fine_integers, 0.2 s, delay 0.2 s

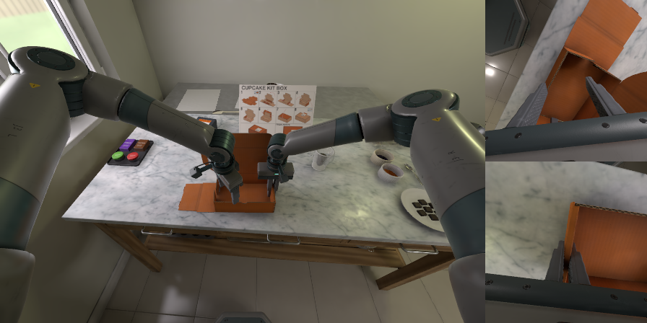R 600 -118 927, 0 -1 -100, 1 100 -1, 8. L 545 55 1011, 15 -3 -99, 80 60 11, 77. Base. Camera 140 0 1575, 71 1 -71, 1 -100 0
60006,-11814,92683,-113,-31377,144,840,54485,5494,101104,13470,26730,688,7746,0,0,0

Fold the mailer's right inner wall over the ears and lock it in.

59955,-11736,92713,-111,-31389,93,0,53239,1133,101801,12574,23907,-2430,346,-9,18,1
